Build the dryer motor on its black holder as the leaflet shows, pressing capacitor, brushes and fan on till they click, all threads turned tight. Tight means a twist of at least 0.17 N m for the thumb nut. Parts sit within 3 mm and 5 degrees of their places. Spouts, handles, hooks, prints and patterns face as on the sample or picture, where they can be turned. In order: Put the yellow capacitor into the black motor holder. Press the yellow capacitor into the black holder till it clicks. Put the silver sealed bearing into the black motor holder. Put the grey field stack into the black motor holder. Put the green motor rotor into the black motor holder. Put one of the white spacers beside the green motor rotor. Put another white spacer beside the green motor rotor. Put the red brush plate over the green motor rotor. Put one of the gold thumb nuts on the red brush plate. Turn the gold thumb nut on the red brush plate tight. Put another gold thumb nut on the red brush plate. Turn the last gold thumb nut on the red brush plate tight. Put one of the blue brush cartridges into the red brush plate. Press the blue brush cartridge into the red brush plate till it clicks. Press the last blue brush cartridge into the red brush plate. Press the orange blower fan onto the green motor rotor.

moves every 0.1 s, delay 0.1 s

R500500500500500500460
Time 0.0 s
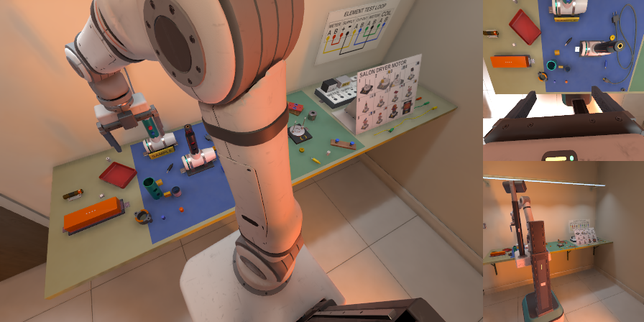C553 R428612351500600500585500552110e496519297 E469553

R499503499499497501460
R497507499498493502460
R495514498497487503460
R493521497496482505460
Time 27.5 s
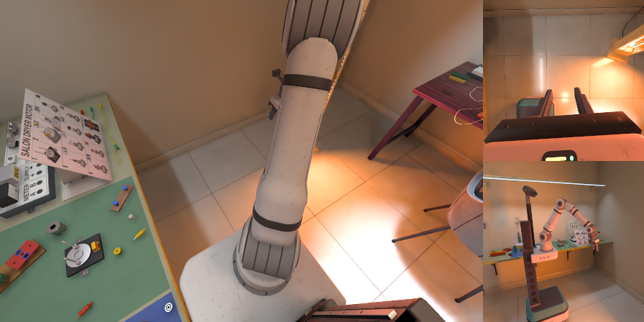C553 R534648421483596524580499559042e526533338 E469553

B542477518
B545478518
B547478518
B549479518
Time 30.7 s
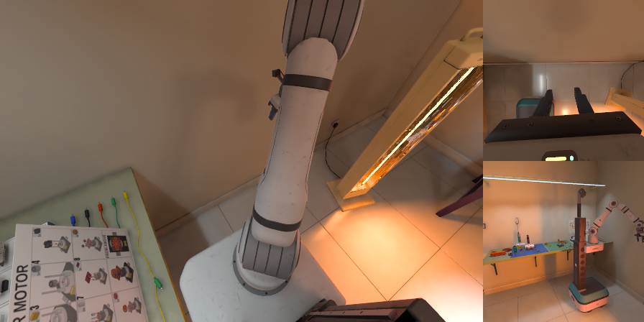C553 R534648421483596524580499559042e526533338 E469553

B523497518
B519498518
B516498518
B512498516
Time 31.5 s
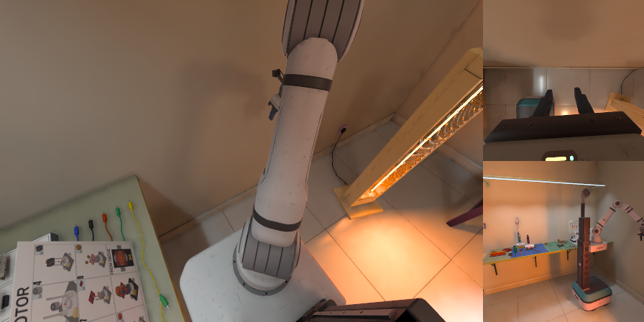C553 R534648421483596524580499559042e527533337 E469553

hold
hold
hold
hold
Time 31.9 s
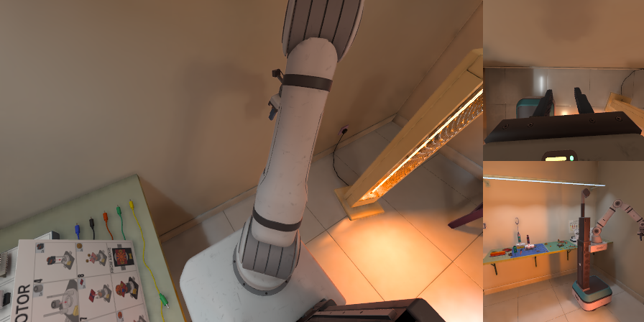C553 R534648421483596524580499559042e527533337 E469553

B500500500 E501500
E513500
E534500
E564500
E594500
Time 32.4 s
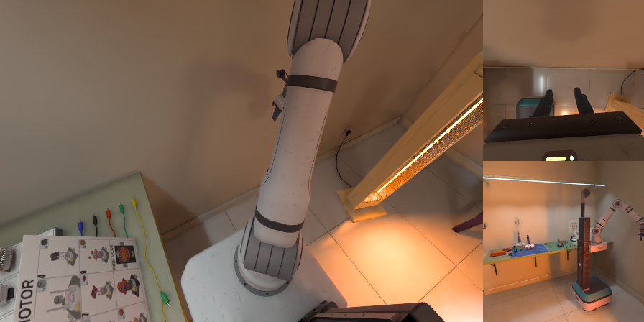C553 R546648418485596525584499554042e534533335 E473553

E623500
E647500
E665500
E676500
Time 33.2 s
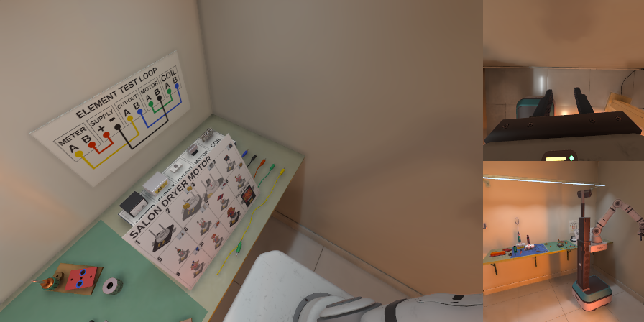C553 R688648255518596523580499440042e606533237 E542553

E619500
E589500
E556500
hold
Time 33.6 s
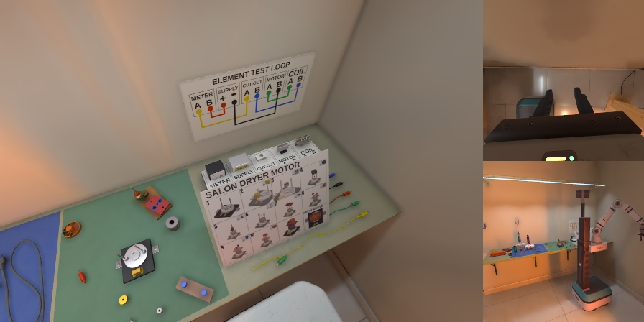C553 R676648164527596512543499410042e595533187 E570553

hold
hold
hold
hold
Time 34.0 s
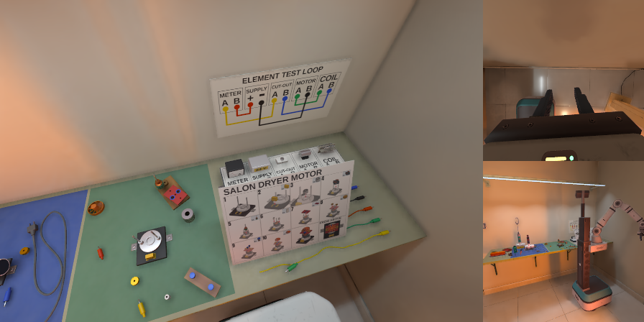C553 R671648153528596510537499407042e591533181 E574553

hold
E501501
E514507
E539520
E564534
E575540
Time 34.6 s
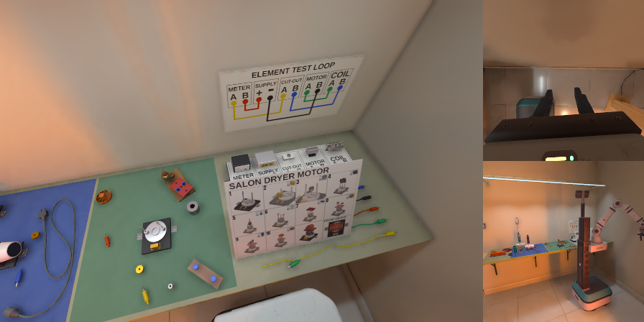C556 R661647135528596507526499404042e585532172 E580556

E563533
hold
hold
hold
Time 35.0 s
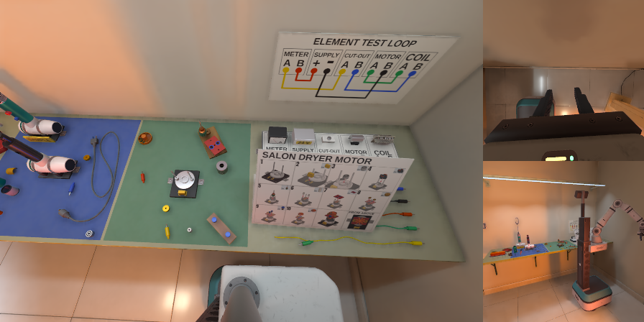C562 R636645104529596501505499400042e570531156 E592563

hold
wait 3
B499500500
B496500500
B492500500
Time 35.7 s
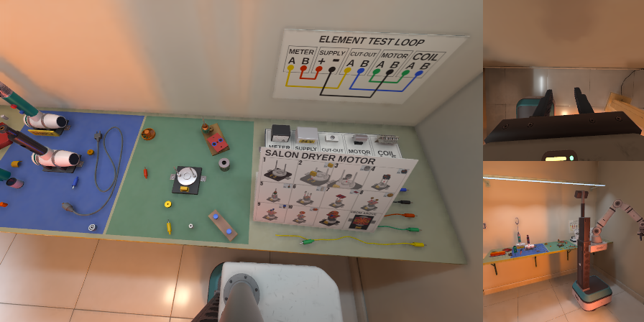C563 R635645104529596501505499400042e569531156 E593563

B487500500
B483500500
B479500500
B474500500
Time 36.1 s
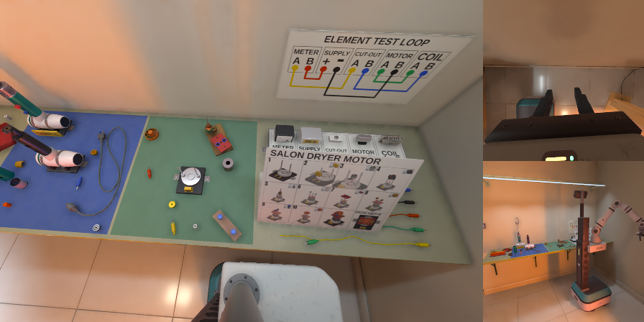C563 R635645104529596501505499400042e568531156 E593563

B470500500
B466500500
B462500500
B458500500
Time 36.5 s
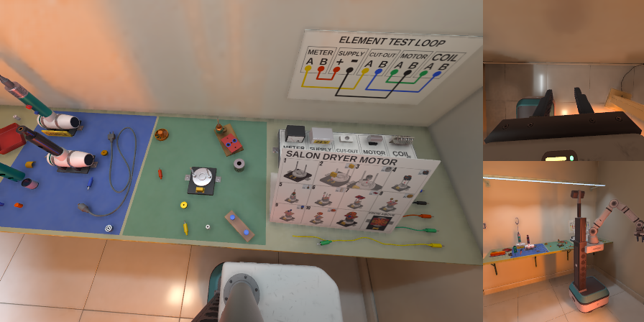C563 R635645104529596501505499400042e567531156 E593563

B455500500
B452500500
B449500500
B446500500
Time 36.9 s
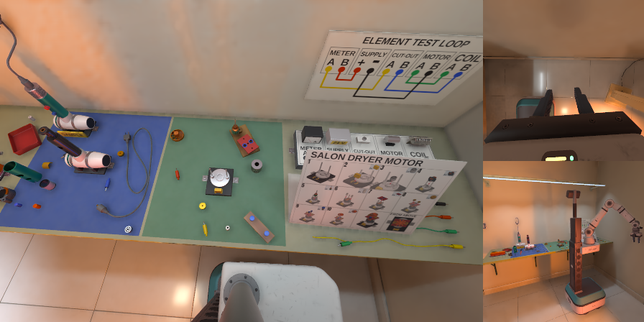C563 R635645104529596501505499400042e566531156 E593563

B443500500
B440500499
B438500499
B437500499
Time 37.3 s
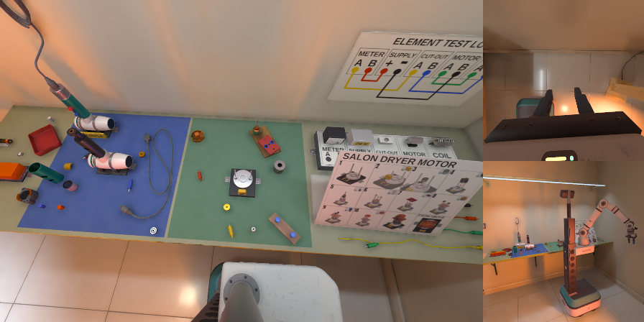C563 R635645104529596501505499400042e566531156 E593563

B435500499
B434500499
B433500499
B432500499
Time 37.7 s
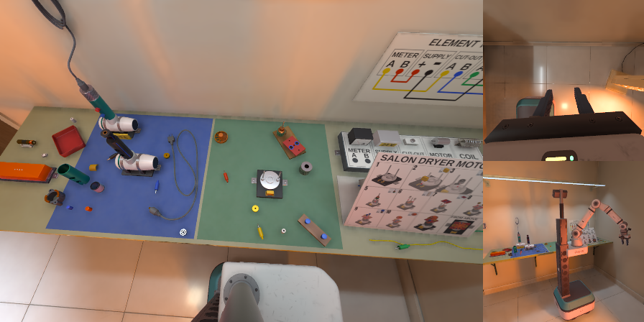C563 R635645104529596501505499400042e566531156 E593563

B431500499
B431500499
B432500499
B432501499
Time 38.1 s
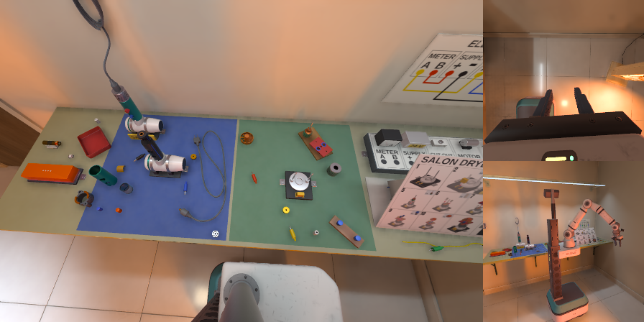C563 R635645104529596501505499400042e566531156 E593563

B433501499
B433501499
B435501499
B437501499
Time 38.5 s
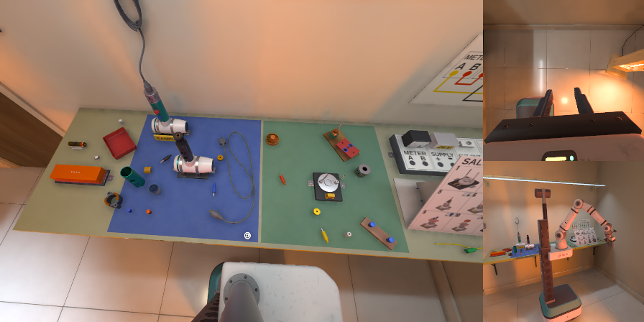C563 R635645104529596501505499400042e566531156 E593563

B439501499
B440501499
B443501499
B446501499
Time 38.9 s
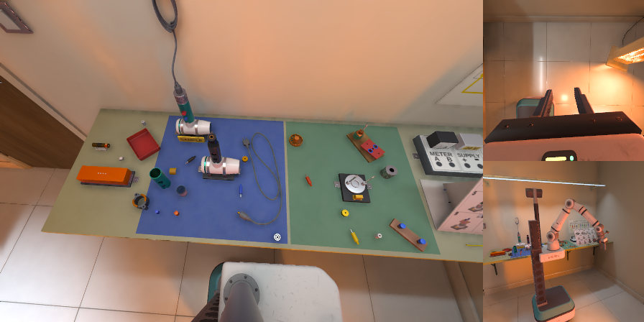C563 R635645104529596501505499400042e566531156 E593563

B449501499
B452501500
B455501501
B458501501
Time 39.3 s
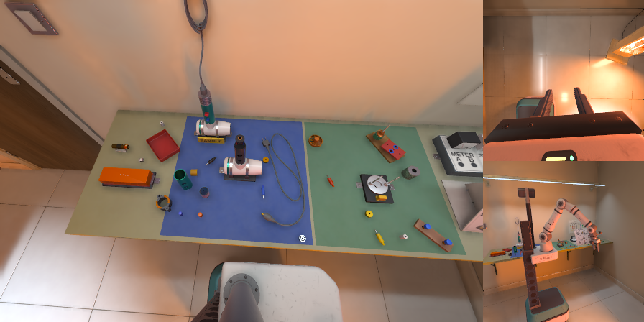C563 R635645104529596501505499400042e567530156 E593563

B462501501
B466500501
B470500501
B474500501
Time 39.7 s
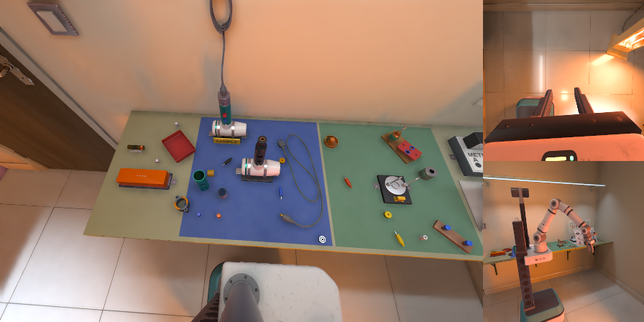C563 R635645104529596501505499400042e568531156 E593563

B479500501
B483500501
B487500501
B492500501
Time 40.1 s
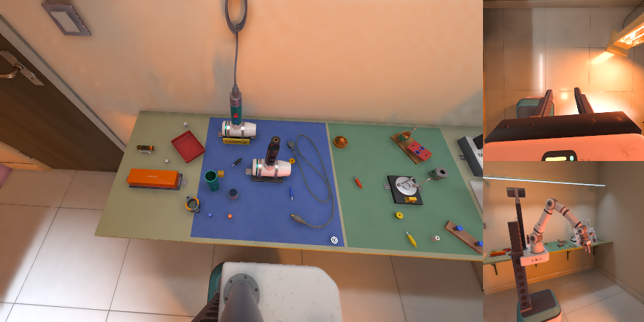C563 R635645104529596501505499400042e569531156 E593563

B496500502
B499500507
B500500517
B501500532
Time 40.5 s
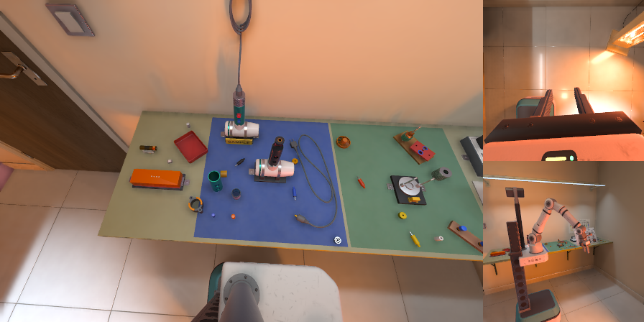C563 R635645104529596501505499400042e569531156 E593563

R501500501 B500501548
B500501564
R501500501 B500501578
R500500501 B500502591
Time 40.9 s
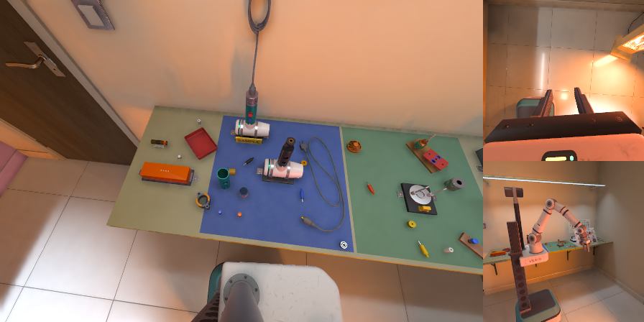C563 R635645104529596501505499400042e570531157 E593563

R501500502 B500502602
B500503611
R500500500500499500500 B501504617
R501500501 B500505619
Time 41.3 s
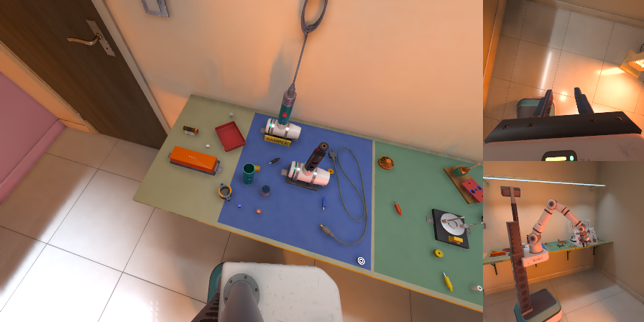C563 R636645104529596501505499400042e571531158 E593563

B499505619
B500508612
B501510602
B500510596
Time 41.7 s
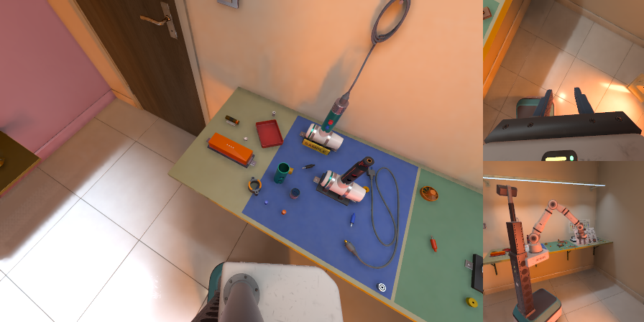C563 R636645104529596501505499400042e570530157 E593563

R498500498 B502512582
R500500500 B503514564
B502513548
R497500497 B501514532
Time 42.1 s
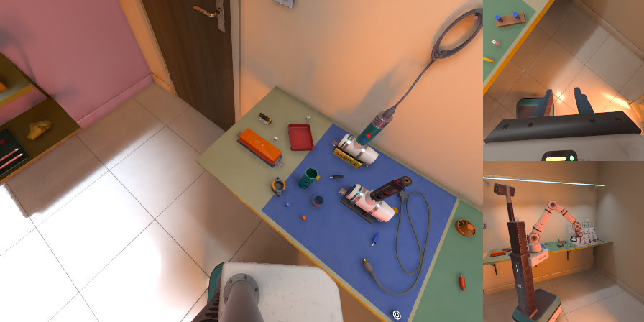C563 R635645104529596501505499400042e569530156 E593563

R499500499500501500500
hold
R499500498
R500500499
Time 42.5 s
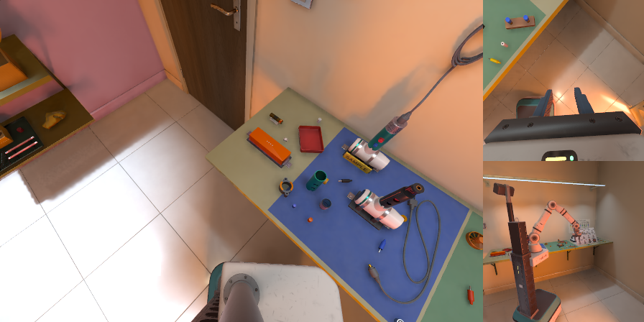C563 R635645104529596500504499400042e569531156 E593563

hold
hold
hold
hold
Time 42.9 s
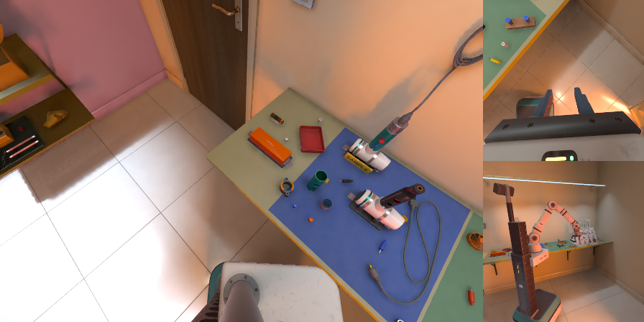C563 R635645104529596501505499400042e569531156 E593563

hold
B500500500
E490500
E466500
E433500
E399500
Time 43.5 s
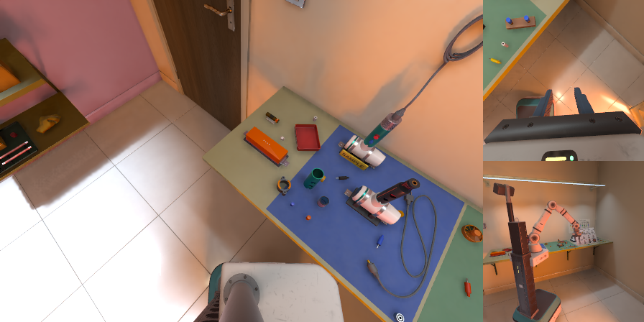C563 R648645118529596503514499401042e577531163 E587563

E370500
E352500
E346500
E354500
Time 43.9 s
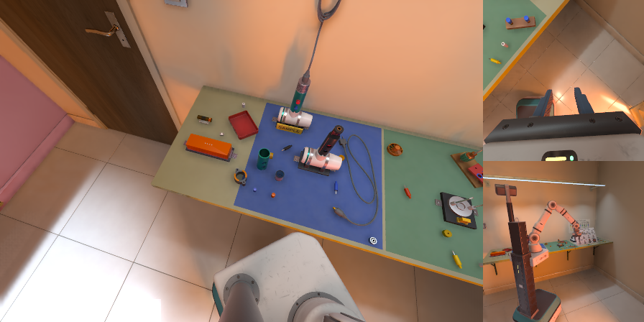C563 R688645213523596518564499423042e603531215 E556563

E375500
E406500
E443500
hold
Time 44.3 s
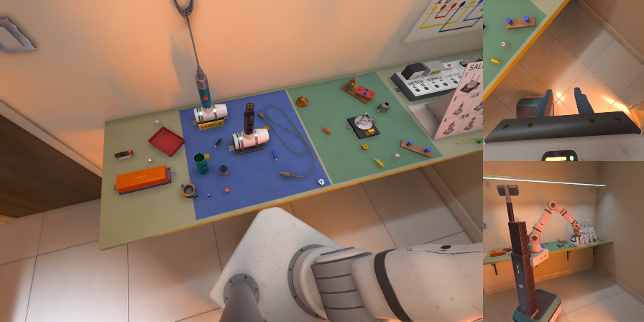C563 R679645297513596526591499459042e602531262 E530563

hold
hold
hold
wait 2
R493500502500505500500
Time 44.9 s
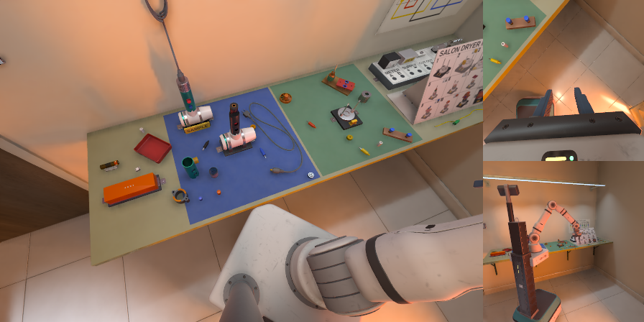C563 R677645304512596527593499462042e601531266 E528563

R484501505501511500500
R468503510501517499500
R454505514501521499500
R443506517501523499500
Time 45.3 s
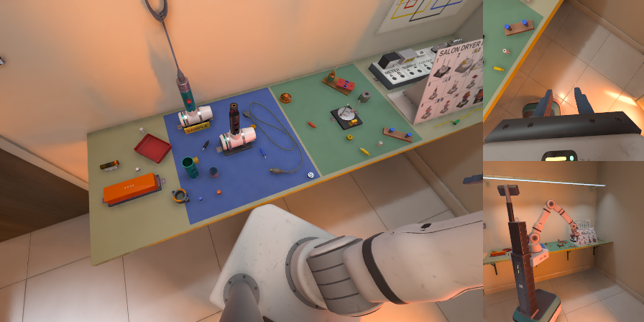C563 R666646307518595525583499444042e593526267 E528563

R440506517501524499500
R445506515501521500500
R453506513501518500500
R461506511501515500500
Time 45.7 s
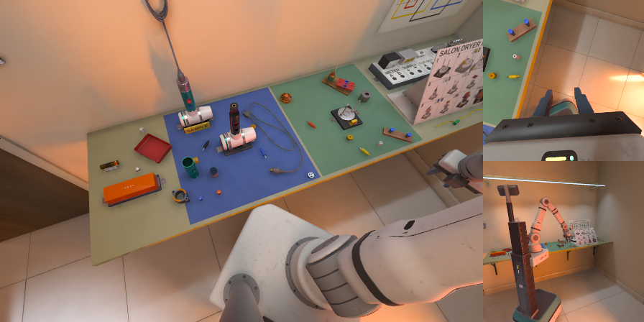C563 R644649313526595520563499422042e580521270 E528563

R464506510500514501500
R466506509500513501500
R467506508500512501500
R467507508500512500500
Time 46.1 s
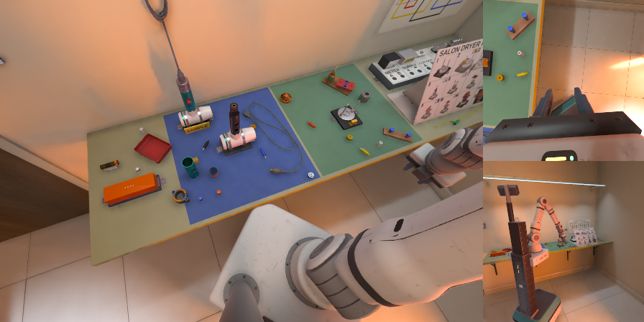C563 R630651317528595515549500413042e574520272 E528563

R466507508500512500500
R463508509500512500500
R459509510501513500500
R450512511501515501500
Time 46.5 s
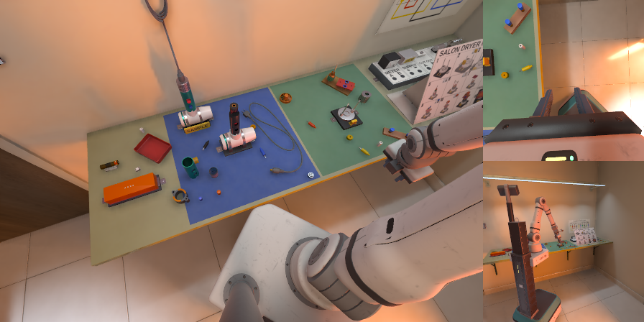C563 R615654320531595510534499406042e568519276 E528563

R443514513500518502500
R437513514500519502500
R433513515500520503500
R431515514500521506500
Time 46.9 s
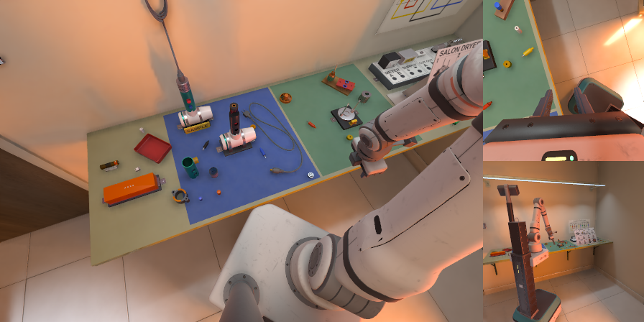C563 R591659325530595503510500400042e560521284 E528563

R433518514501521507500
R445526511501519507500
R459531508501516506500
R477530505501511504500
